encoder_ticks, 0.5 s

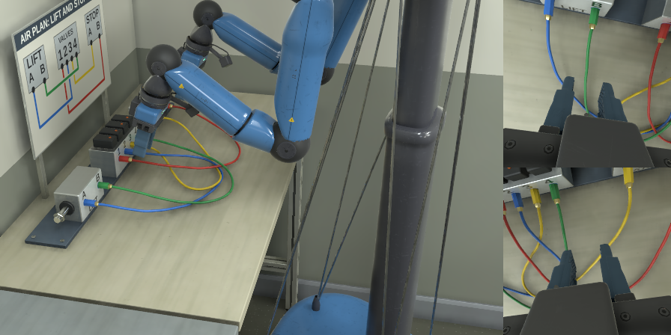R joints -27 14 110 1 -105 15, 503 5 171, 28 17 -95, 23 -97 -10, 32. L joints 17 -1 130 2 -111 -3, 432 314 171, 29 6 -96, 22 -98 1, 32. Torso joints 775. Base. Camera -397 1483 925, 37 -78 -50, -90 -43 0
1741,2203,3303,2062,852,2222,32,2237,2034,3523,2068,780,2016,32,775,0,0,2048

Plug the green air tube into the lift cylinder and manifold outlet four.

1745,2198,3321,2062,837,2219,32,2237,2031,3537,2068,766,2016,32,775,0,0,2048
